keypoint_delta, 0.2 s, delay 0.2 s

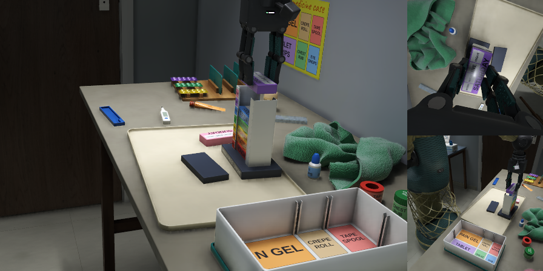R 118 221 914, 0 100 0, -97 0 -25, 39. Camera 419, 2 36 93, 100 -5 0

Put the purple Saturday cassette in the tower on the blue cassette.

R498519502495500498504500500
